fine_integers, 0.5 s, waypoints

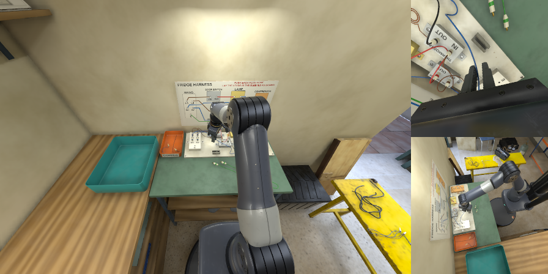R 612 101 117, 2 5 -100, -90 44 0, 14. Base. Head 0 45. Camera 23 154 728, 71 0 -71, 0 -100 0
61225,10103,11735,-16419,26286,457,1389,0,0,0,2,7862

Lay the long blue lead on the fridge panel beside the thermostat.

60516,7729,11020,-17677,23344,2273,1389,2,6,1,-28,7863
